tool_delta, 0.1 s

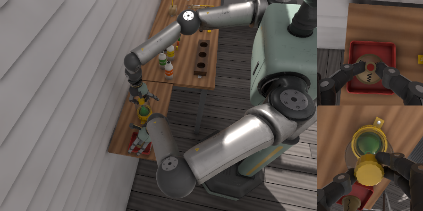R -166 884 603, 1 100 -1, 95 0 32, 29, tips 0 -25 144, 23 16 146, 0 22 146, -23 86 141. L -178 926 406, -54 83 13, 22 0 97, 10, tips 0 15 144, 23 -84 143, 0 -13 146, -23 -79 145. Base. Camera 1044, -7 84 54, 100 8 0

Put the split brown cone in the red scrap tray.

R501497500500500554485t500524490i500482493m500481493r500496503 L500500500500500500490t500494498i500496498m500509497r500500500 B500500500
